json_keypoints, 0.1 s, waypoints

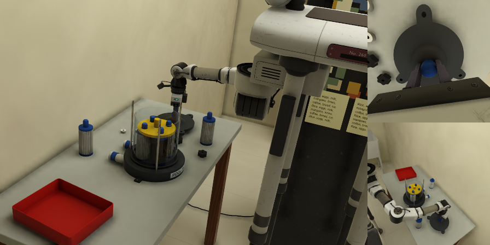R 671 -417 56, 1 -1 -100, 32 -95 1, 35. Base. Camera -6 1224 880, 32 -84 -43, -91 -40 9
{"arm": {"points": [670.2, -415.7, 175.7, 662.5, -390.5, 55.4, 680.2, -442.8, 56.0]}, "base": [0.0, 0.0, 0.000]}

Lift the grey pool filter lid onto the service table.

{"arm": {"points": [670.2, -415.7, 167.7, 664.1, -395.3, 47.5, 678.6, -438.1, 48.0]}}
